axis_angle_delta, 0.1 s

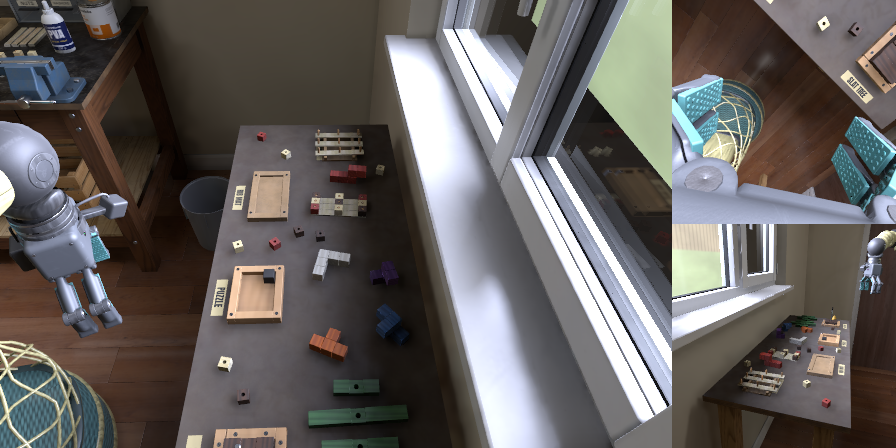R 561 -300 261, 0 0 -100, 0 -100 0, 112. Base. Camera 701 -759 779, 31 61 -73, 89 -45 1

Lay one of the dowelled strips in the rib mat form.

position: 0.0 -0.1 0.0
